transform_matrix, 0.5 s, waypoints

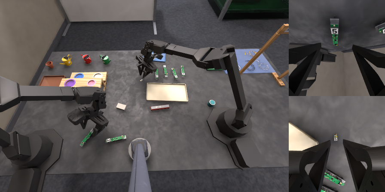R 427 -67 40, -13 23 -96, 86 51 0, 26. L 108 226 56, -50 44 -75, -67 -74 1, 66. Camera -93 -9 653, 51 -7 -86, -13 -99 0
right matrix: -0.487 0.863 -0.135 0.427 0.833 0.505 0.227 -0.067 0.264 -0.002 -0.965 0.040; gripper: 0.026
left matrix: 0.549 -0.671 -0.498 0.108 -0.507 -0.741 0.440 0.226 -0.665 0.011 -0.747 0.056; gripper: 0.066

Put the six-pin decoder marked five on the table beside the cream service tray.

right matrix: -0.481 0.866 -0.137 0.425 0.834 0.500 0.232 -0.067 0.270 -0.003 -0.963 0.032
left matrix: 0.561 -0.663 -0.496 0.101 -0.503 -0.748 0.432 0.234 -0.657 0.007 -0.754 0.042; gripper: 0.041
